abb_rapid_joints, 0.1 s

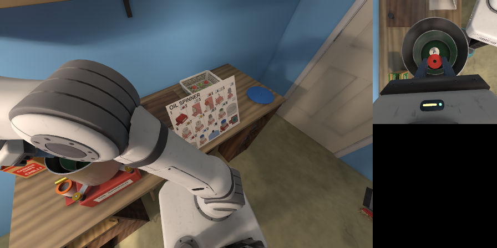R joints -73 29 77 -19 95 -40, 281 470 302, 20 -43 -88, -91 -42 0, 36. Torso joints 505. Base. Camera -4 132 689, 59 -15 -80, -24 -97 0
MoveAbsJ [-72.7,29.2,77.2,-18.9,95.3,-40.3], vmax, fine, tool0;
g_MoveTo 36.5;
Set_torso [505.4];
Set_base [0.0,0.0,0.0];

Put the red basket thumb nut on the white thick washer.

MoveAbsJ [-71.6,27.4,80.4,-19.3,93.6,-40.8], vmax, fine, tool0;
g_MoveTo 30.5;
